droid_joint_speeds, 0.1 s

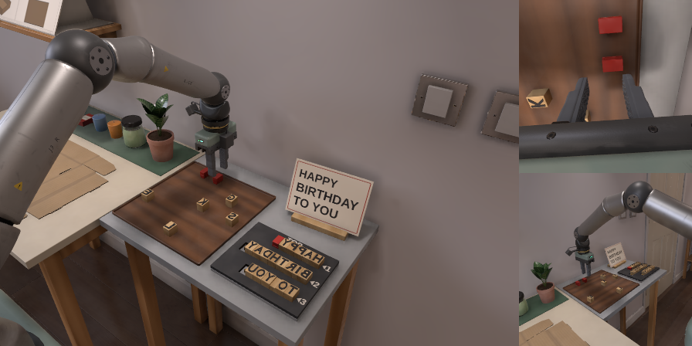R joints -20 55 -17 68 16 60 91, 684 120 61, 0 -1 -100, 100 1 0, 38. Torso joints 496. Base. Camera 15 -483 645, 68 48 -56, 58 -81 2

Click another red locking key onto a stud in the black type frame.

[-0.01, 0.15, 0.01, -0.20, 0.01, 0.05, 0.06, 0.66, 0.000, 0.000, 0.000, 0.00]
